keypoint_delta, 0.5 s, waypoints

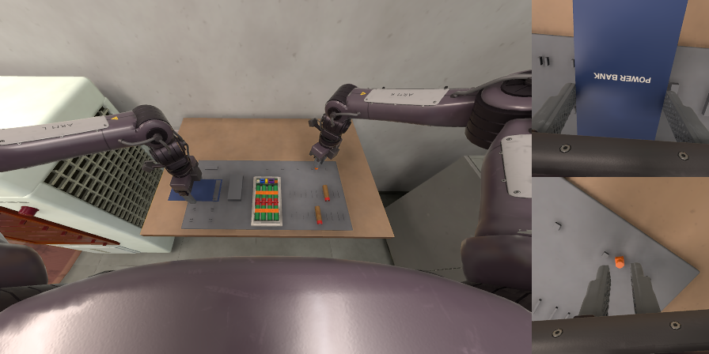R 214 578 425, 0 100 0, 79 0 62, 20. L -250 557 297, 0 100 0, 2 0 100, 87. Base. Head 0 58. Camera 626, 0 85 53, 100 0 0

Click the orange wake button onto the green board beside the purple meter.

R499520500502500499501500500 L500500500500501495500501504 B500500500
